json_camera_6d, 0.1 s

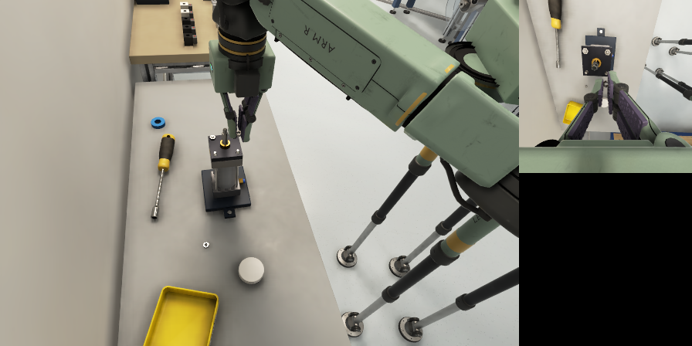R -37 -79 534, -9 62 78, 96 -14 22, 7. Base. Camera 584, 8 -62 -78
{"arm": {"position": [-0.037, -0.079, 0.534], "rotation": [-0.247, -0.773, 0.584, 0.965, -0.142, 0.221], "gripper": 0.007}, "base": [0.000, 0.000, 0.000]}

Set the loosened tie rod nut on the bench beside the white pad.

{"arm": {"position": [-0.036, -0.070, 0.514], "rotation": [-0.136, -0.784, 0.605, 0.987, -0.054, 0.152], "gripper": 0.005}, "base": [0.000, 0.000, 0.000]}
